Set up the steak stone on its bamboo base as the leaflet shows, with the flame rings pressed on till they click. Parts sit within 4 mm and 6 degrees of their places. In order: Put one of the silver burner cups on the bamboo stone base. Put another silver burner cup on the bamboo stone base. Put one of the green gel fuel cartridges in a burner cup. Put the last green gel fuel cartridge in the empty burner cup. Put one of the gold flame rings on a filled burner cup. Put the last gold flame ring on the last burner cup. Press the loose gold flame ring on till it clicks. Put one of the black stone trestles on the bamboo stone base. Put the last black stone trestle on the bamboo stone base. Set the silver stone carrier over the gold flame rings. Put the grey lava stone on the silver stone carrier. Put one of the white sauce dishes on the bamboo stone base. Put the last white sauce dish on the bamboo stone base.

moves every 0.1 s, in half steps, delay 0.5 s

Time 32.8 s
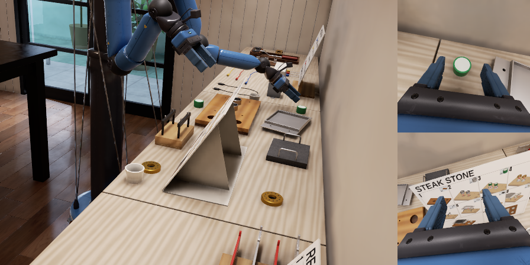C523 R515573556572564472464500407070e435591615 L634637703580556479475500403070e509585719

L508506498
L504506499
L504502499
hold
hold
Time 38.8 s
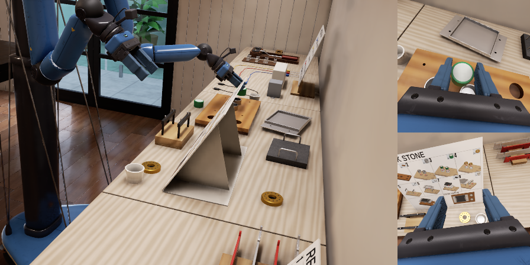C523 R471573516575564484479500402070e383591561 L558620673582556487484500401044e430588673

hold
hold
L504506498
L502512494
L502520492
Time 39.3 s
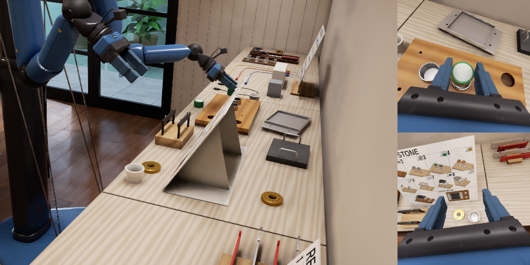C523 R467573510575564486481500402070e378591556 L551620670582556488485500401044e423588669

L501528490
L502526494
L502520498
L502510500
hold
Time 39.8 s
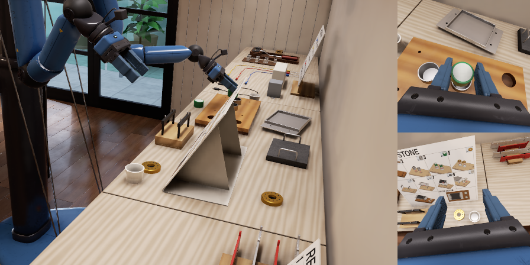C523 R467574511575564485481500402070e378591556 L552623669582556488485500401044e424588669

hold
hold
hold
L498500500
L498500500
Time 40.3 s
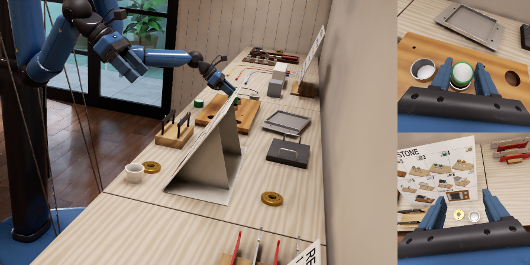C523 R467574511575564485481500402070e378591556 L552627668582556488485500401044e425588668

hold
hold
L500500500
L500504498
L500508498
L500510500
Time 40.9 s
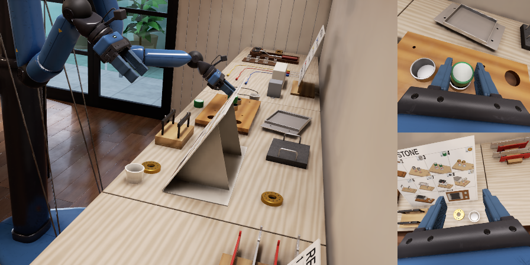C523 R467574511575564485481500402070e378591556 L552627668582556488485500401044e424588668

L500510500
L500508500
L500508500
L498510500
L498510500
L500508500
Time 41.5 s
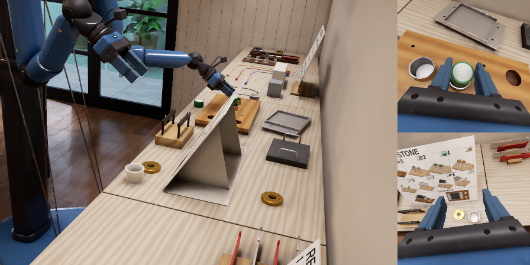C523 R467574511575564485481500402070e378591556 L552630668582556488485500401044e425588668

L500508500
L500510500
L500510500
L500508500
L498506500
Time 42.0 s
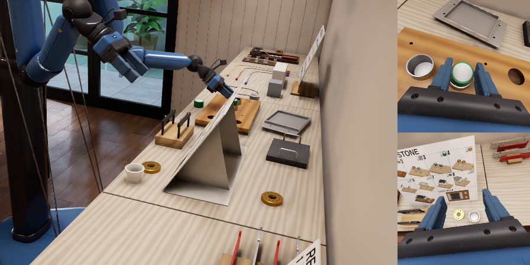C523 R467573511575564485481500402070e378591556 L552632668582556488485500401044e425588668

hold
hold
hold
L500500500500500500516
hold
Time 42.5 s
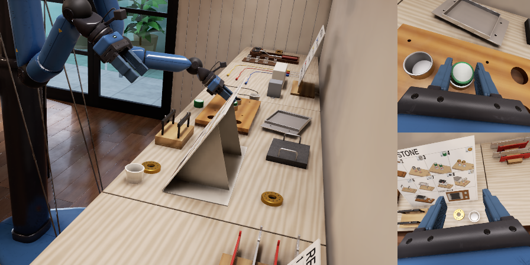C523 R467574511575564485481500402070e378591556 L552635668582556488485500401044e425588668

hold
hold
hold
hold
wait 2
L500492500
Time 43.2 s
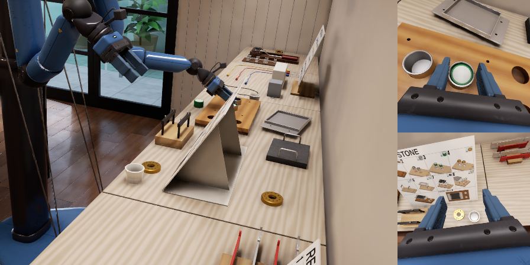C523 R467573511575564485481500402070e378591556 L552635668582556488485500401060e426588668

L498484502
L494474504
L486468507500504500510
L471470516500508502500
L453476527500514504500
L434482538500518504500
L422486544500522504500
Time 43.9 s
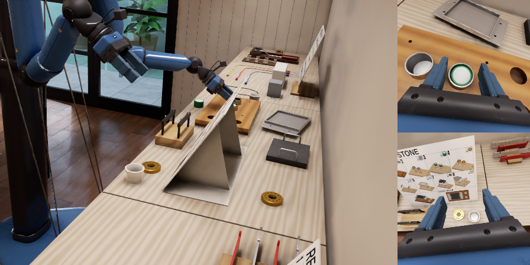C523 R467574511575564485481500402070e378591556 L552632668582556488485500401060e424588668

L415490547500524506500
L411494549502524506500
L411502551502522506500
L415506549502522506500
L424508542502520504500
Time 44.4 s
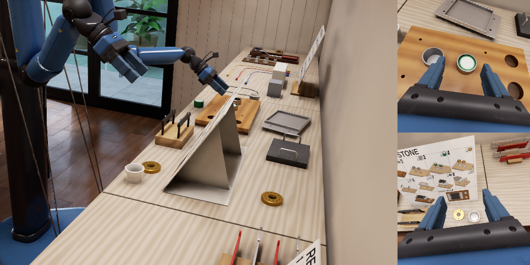C523 R467574511575564486481500402070e378591556 L537626676578559477472500404070e414590670

L438514536502516504500
L455518527502512504500
L471522516500510504500
L486520507500506502500
L498516502500504502500
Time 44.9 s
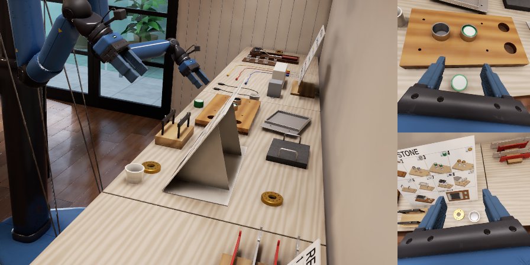C523 R467573511575564486481500402070e378591556 L514626689569562463453500412070e405592670

L502510500
hold
hold
hold
L502502498
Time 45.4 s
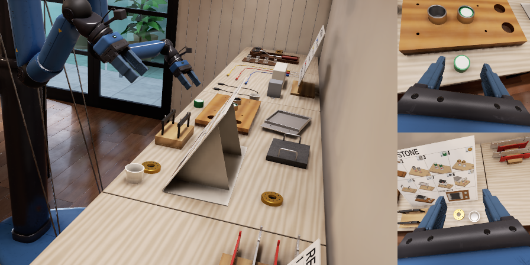C523 R467573511575564485481500402070e378591556 L507631693564564458446500416070e404592670

L506508494
L514518491502500498500
L517524489
L519528485
L521530485
L519528487
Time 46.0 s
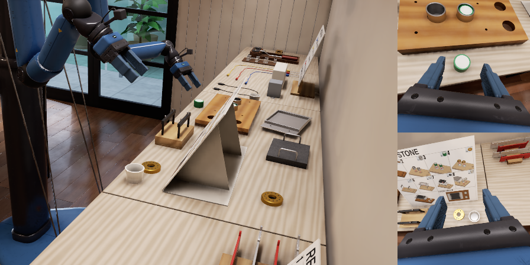C523 R467573511575564485481500402070e378591556 L507632692564564458445499416070e405591671

L517524489
L514518491
L510512493
L506508496
L504506498
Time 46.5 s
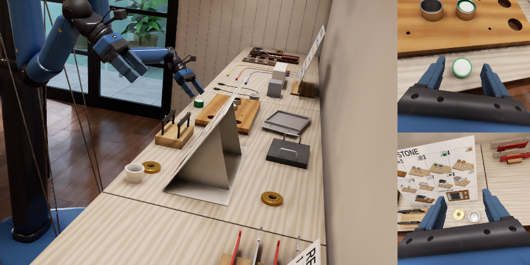C523 R467573511575564485481500402070e378591556 L513640689564564458445500416070e408591672

hold
hold
L500500500500500500460
L500500500500500500460
L500498500500500500460
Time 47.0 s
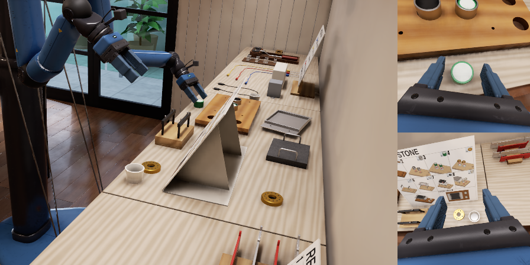C523 R467573511575564485481500402070e378591556 L516643687564564458445501416070e410591672

hold
L498500500500500500460
L498500500500500500490
L500500500500500500490
L500500500500500500490
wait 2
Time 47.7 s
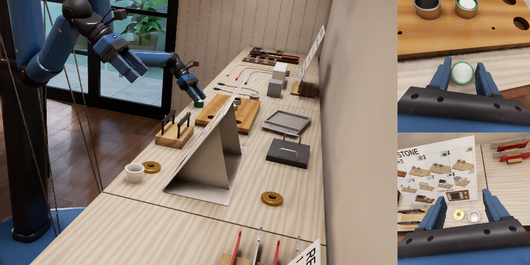C523 R467573511575564485481500402070e378591556 L516643687564564458445501416044e410591672

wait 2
L500494500
L500484500
L502470502
L506458504500498500500
L518450507500496500500
L533448510500494500500
L551454511500488500500
L562462506500484500500
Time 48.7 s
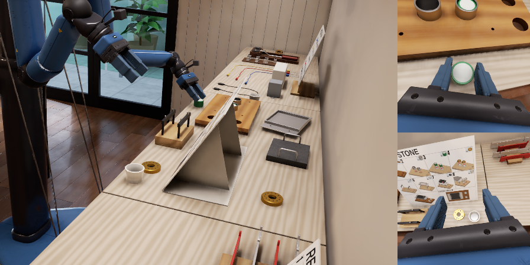C523 R467574511575564485481500402070e378591556 L516641687564564459445501416043e409591672

L574472494500478500500
L583476485500472498500
L589480485500470498500
L588484489500468500500
L580490501500470500500
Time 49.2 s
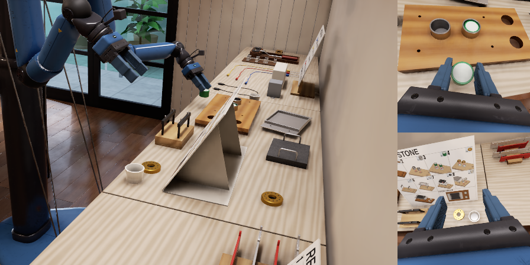C523 R467573511575564485481500402070e378591556 L526628689568565464453500412044e415590674

L569500512500474498500
L551510515500480500500
L535518514500488500500
L519518509500494500500
L504516504
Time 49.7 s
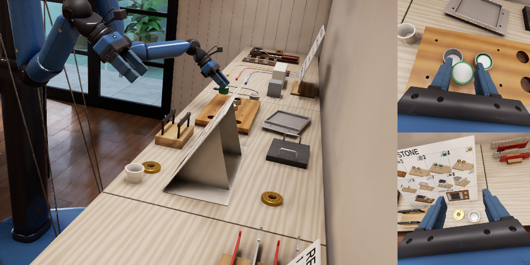C523 R467574511575564485481500402070e378591556 L548623687574564482476500403044e429586675

L500508502
hold
hold
hold
L498502498
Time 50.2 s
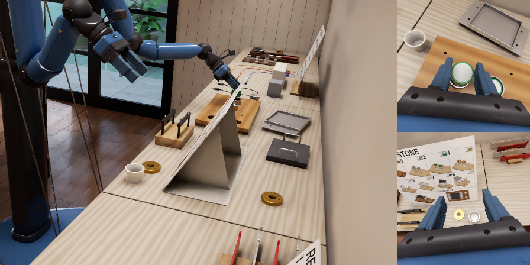C523 R467574511575564485481500402070e378591556 L559627690576564492489500401044e436583675

L498504498
L500506498
L500508500
L500510500
L500510500
L500508500
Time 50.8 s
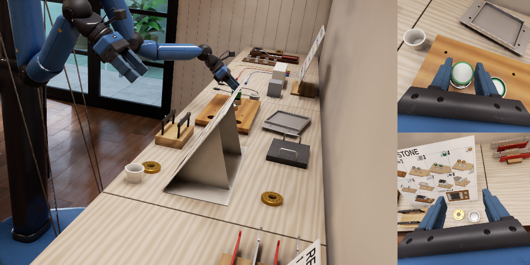C523 R467574511575564485481500402070e378591556 L558628690576564492489500401044e436583675

L498510500
L498510500
L498508500
L500508500
L500510500
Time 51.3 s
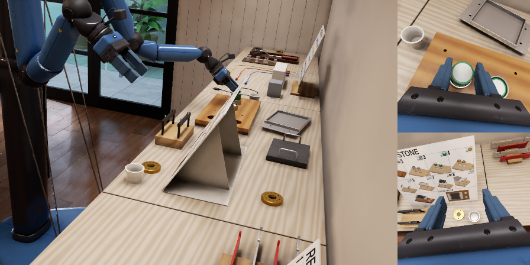C523 R467574511575564485481500402070e378591556 L558631690576564492489500401044e437583676

L500510500
L500508500
L500506500
hold
L498500500
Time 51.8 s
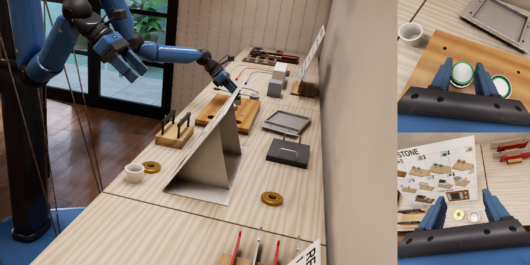C523 R467573511575564485481500402070e378591556 L558633690576564492489500401044e437583676

hold
hold
L500500500500500500516
hold
L500498500
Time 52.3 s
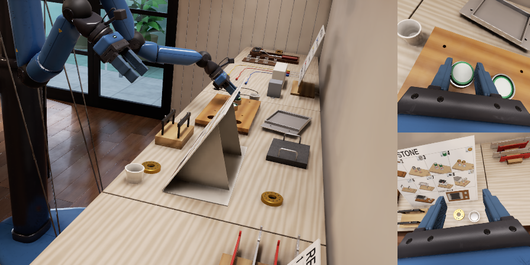C523 R467573511575564485481500402070e378591556 L558635690576564492489500401044e437583676

hold
hold
hold
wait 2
L500492500
L498484500
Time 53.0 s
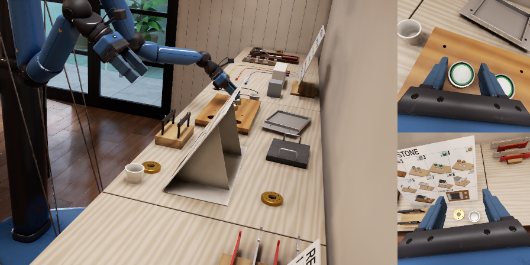C523 R467573511575564485481500402070e378591556 L558635690576564492489500401060e437583676

L494480494
L487478485500502498500
L476478469500506498500
L465478454500508498527
L452478435500510500500
L443478421500514498500
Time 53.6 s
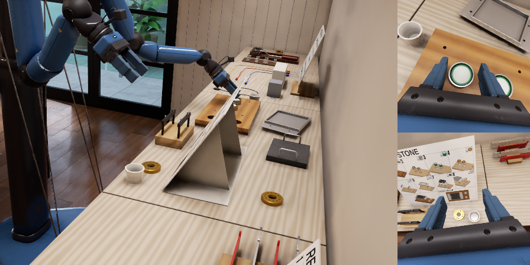C523 R467574511575564485481500402070e378591556 L557632689576564491489500401060e436583675

L439480413500518498500
L439482409498518498500
L439482407498520498500
L439484405500520498500
L439484405500522498500
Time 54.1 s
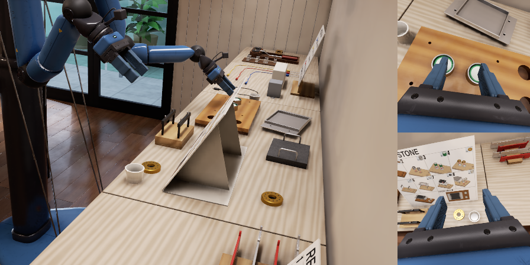C523 R467574511575564485481500402070e378591556 L547627675576563485481500402066e423588670

L441484405498522498500
L440484403498524498500
L440484403498524498500
L440486403498524498500
L440486403498526498500
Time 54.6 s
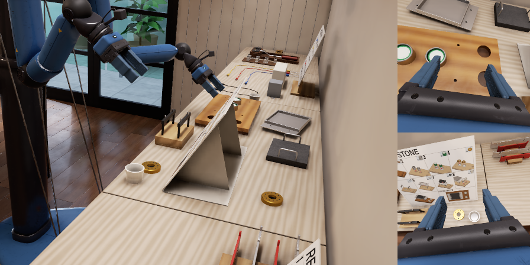C523 R467573511575564485481500402070e378591556 L530622649573562472463501407087e407591666

L440486401498526498500
L440486401498526498500
L440488401498526500500
L442488401498526500500
L442490401498528498500
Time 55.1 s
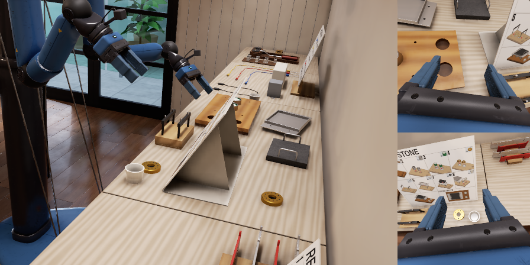C523 R467573511575564485481500402070e378591556 L514618623566560456444501417087e397592666

L440492401496526498500
L440494399496526500500
L442496399498524500500
L444500399498524498500
L446504401496522498500
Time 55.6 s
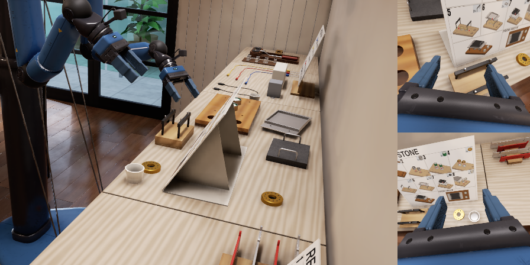C523 R467573511575564485481500402070e378591556 L498614596555559441426501433087e395592668

L448512401498520500500
L450522401498518500500
L458536404498516500500
L469548412498514500500
L484560423498510500500
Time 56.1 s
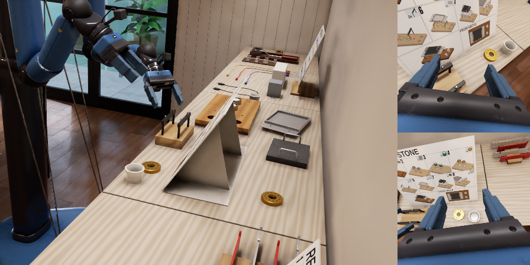C523 R467573511575564485481500402070e378591556 L482614569541557429413501450087e400592665

L494566434498506500500
L501560450
L506548466500502500500
L507534478
L505520488
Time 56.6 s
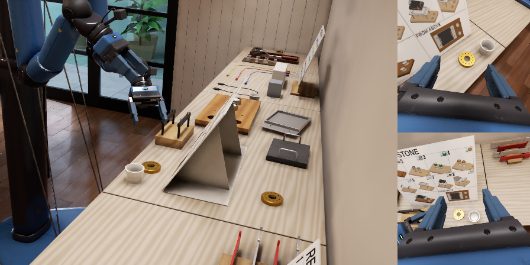C523 R467573511575564485481500402070e378591556 L472625544531556424407500462087e407591654

L504508496
hold
L500500500
hold
hold
